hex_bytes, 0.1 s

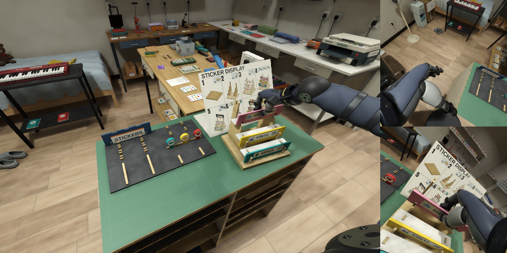R 276 395 533, -3 98 19, -33 -19 92, 1, tips 13 38 124, 24 54 125, 6 54 126, -10 43 56, -22 42 51. L -423 211 110, 47 77 43, 88 -36 -31, 96, tips 15 12 123, 21 -106 124, 4 -106 125, -13 -107 122, -28 -104 102. Base. Head -20 41. Camera 573, 0 66 75, 100 0 0

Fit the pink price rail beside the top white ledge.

80080180D800800800FFF800800800800800800800800800800800800800800800800800800800800800000800800800800800800800800800800800800800800800800800800800800
